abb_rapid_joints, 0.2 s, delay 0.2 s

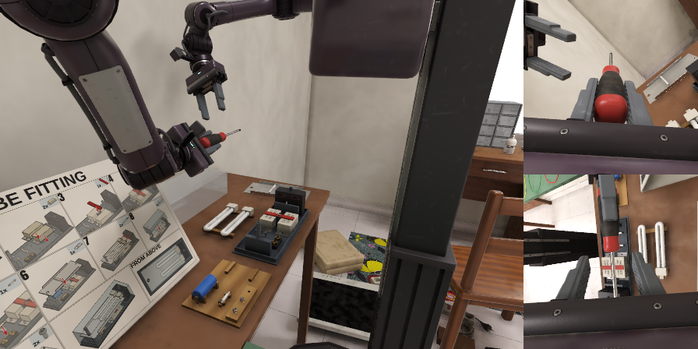R joints 96 30 -107 89 -69 42 -112, 427 -49 336, -46 39 -80, 87 0 -50, 49. L joints 69 48 -131 97 37 42 -167, 389 23 272, 2 -100 -1, -64 -1 -77, 29. Torso joints 918. Base. Camera -16 635 454, 37 -86 -35, -91 -40 2
T_ROB_R: MoveAbsJ [96.2,29.9,-106.5,88.6,-69.4,42.0,-112.0], vmax, fine, tool0;
T_ROB_R: g_MoveTo 48.8;
T_ROB_L: MoveAbsJ [68.8,48.1,-131.3,96.6,37.0,41.8,-167.4], vmax, fine, tool0;
T_ROB_L: g_MoveTo 29.2;
Set_torso [917.7];
Set_base [0.0,0.0,0.0];

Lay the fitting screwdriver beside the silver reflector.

T_ROB_R: MoveAbsJ [90.6,29.6,-106.1,93.4,-63.8,33.2,-108.0], vmax, fine, tool0;
T_ROB_L: MoveAbsJ [68.7,48.1,-131.2,96.6,37.1,41.9,-167.4], vmax, fine, tool0;
T_ROB_L: g_MoveTo 19.9;
